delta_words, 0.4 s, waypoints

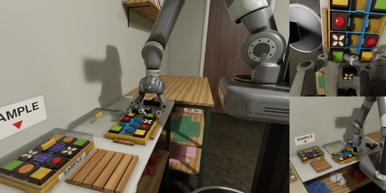R 27 284 695, -3 100 1, -95 -3 31, 34, tips 0 -30 176, 30 106 171, 0 27 178, -30 105 171. Camera 336, 0 28 96, 100 0 0

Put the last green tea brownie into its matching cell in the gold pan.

R down 2 away 1 open 6t500497500i500500500m500503500r500500500
